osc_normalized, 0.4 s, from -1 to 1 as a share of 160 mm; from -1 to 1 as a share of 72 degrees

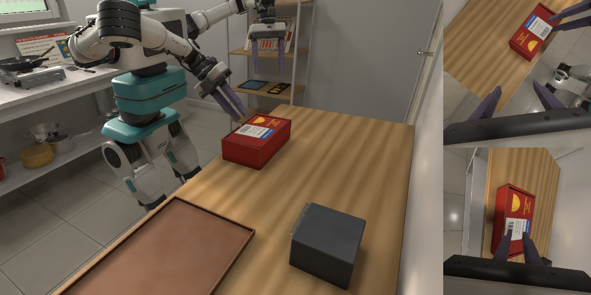R 455 -22 124, 65 11 -76, 76 -4 65, 29. L 430 255 203, 17 -21 -96, -72 -69 2, 88. Base. Camera 867 -748 480, -49 72 -50, 84 54 -5

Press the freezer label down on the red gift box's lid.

[0.255, -0.043, -0.073, 0.169, 0.394, 0.088, -0.08, 0.000, 0.000, 0.000, 0.000, 0.000, 0.000, -0.37, 0.000, 0.000, 0.000]
